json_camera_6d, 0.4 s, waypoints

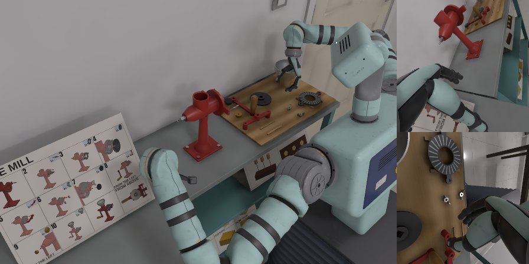R 336 -189 1467, -60 69 40, 72 68 -10, 38, tips 12 14 105, 18 64 105, 3 65 105. L -76 142 1036, 0 74 67, -1 67 -74, 81, tips 13 10 103, 18 -89 104, 3 -89 105. Base. Camera 1779, 0 -75 -67
{"right": {"position": [0.336, -0.189, 1.467], "rotation": [0.342, -0.226, 0.912, 0.723, 0.683, -0.102], "gripper": 0.038, "thumb": [0.012, 0.014, 0.105], "index": [0.018, 0.064, 0.105], "middle": [0.003, 0.065, 0.105]}, "left": {"position": [-0.076, 0.142, 1.036], "rotation": [1.000, 0.009, -0.009, -0.013, 0.668, -0.744], "gripper": 0.081, "thumb": [0.013, 0.010, 0.103], "index": [0.018, -0.089, 0.104], "middle": [0.003, -0.089, 0.105]}, "base": [0.000, 0.000, 0.000]}

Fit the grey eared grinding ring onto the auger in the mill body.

{"right": {"position": [0.433, -0.203, 1.535], "rotation": [0.674, -0.332, 0.660, 0.700, 0.572, -0.427], "gripper": 0.039, "thumb": [0.013, 0.014, 0.104], "index": [0.018, 0.065, 0.105], "middle": [0.003, 0.065, 0.105]}, "left": {"position": [-0.076, 0.142, 1.036], "rotation": [1.000, 0.009, -0.009, -0.013, 0.668, -0.744], "gripper": 0.081, "thumb": [0.013, 0.010, 0.103], "index": [0.018, -0.089, 0.104], "middle": [0.003, -0.089, 0.105]}, "base": [0.000, 0.000, 0.000]}
